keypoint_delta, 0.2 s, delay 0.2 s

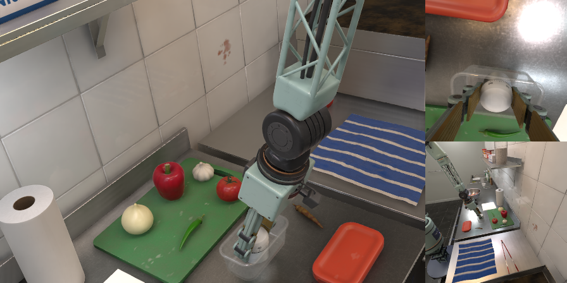R -8 758 763, -27 94 21, -61 0 -79, 60. Camera 801, -7 55 83, 99 12 0

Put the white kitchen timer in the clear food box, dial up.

R500505500511500513489500486
